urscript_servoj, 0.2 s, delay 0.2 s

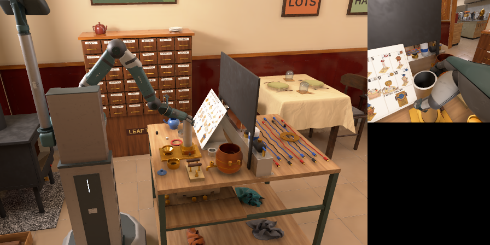R joints 93 33 124 -33 58, 69 -580 223, 49 -50 -71, -71 -70 1, 67, tips 15 6 124, 21 88 125, 4 88 126. Torso joints 703. Base. Camera -1502 -302 974, 89 -15 -43, -17 -99 -1
servoj([1.6192, 0.5711, 2.1658, -0.5688, 1.0120])
rq_move(77)
set_thumb([0.015, 0.006, 0.124])
set_index([0.021, 0.088, 0.125])
set_middle([0.004, 0.088, 0.126])
set_torso([0.703])
set_base([0.000, 0.000, 0.0000])

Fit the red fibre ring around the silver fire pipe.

servoj([1.6163, 0.4649, 2.1802, -0.4808, 1.0061])
rq_move(0)
set_thumb([0.015, -0.012, 0.123])
set_index([0.021, 0.102, 0.125])
set_middle([0.004, 0.105, 0.126])
set_base([0.000, 0.000, 0.0002])
